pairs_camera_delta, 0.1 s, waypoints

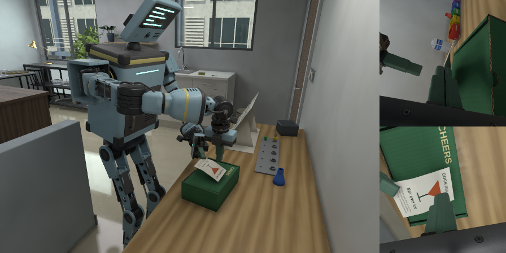R 116 121 924, 2 90 43, 87 20 -46, 0. L 56 133 1001, 19 43 -88, -14 90 41, 0. Base. Camera 614, 2 -94 -35

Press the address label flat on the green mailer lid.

R: position x=-2 y=+38 z=+14 rotation rx=-0.3 ry=+0.0 rz=-0.1 | L: position x=-5 y=+27 z=+13 rotation rx=-0.1 ry=-0.2 rz=-0.5 | base forward=+0 left=+0 turn_left=+0.0
